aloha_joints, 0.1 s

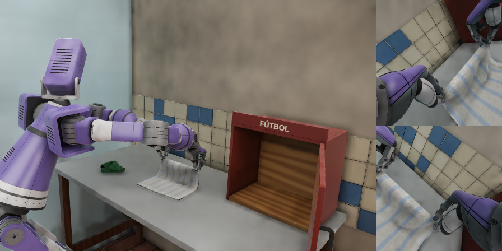R joints 122 54 -113 83 -97 28 -164, 647 -274 121, 13 4 -99, 93 33 14, 0, tips 15 34 125, 23 51 125, 3 48 126, -10 43 56. L joints 110 17 -95 89 40 -65 73, 609 -49 119, 13 -2 -99, -97 21 -13, 0, tips 15 -38 124, 22 -45 123, 7 -51 127, -11 -43 55. Torso joints 418. Base. Camera -400 -1351 695, 65 72 -23, 75 -66 3
[1.915, 0.295, -1.653, 1.546, 0.703, -1.127, 1.269, 0.00, 0.015, -0.038, 0.124, 0.022, -0.045, 0.123, 0.007, -0.051, 0.127, -0.011, -0.043, 0.055, 2.137, 0.948, -1.973, 1.451, -1.690, 0.486, -2.856, 0.00, 0.015, 0.034, 0.125, 0.023, 0.051, 0.125, 0.003, 0.048, 0.126, -0.010, 0.043, 0.056, 0.418, 0.000, 0.000, 0.000]

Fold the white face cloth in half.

[1.894, 0.334, -1.657, 1.655, 0.631, -1.172, 1.347, 0.00, 0.018, -0.061, 0.115, 0.021, -0.040, 0.121, 0.005, -0.037, 0.120, -0.011, -0.043, 0.055, 2.137, 0.996, -1.984, 1.542, -1.804, 0.463, -2.755, 0.00, 0.018, 0.058, 0.116, 0.021, 0.041, 0.121, 0.005, 0.037, 0.119, -0.010, 0.043, 0.056, 0.418, 0.000, 0.000, 0.000]
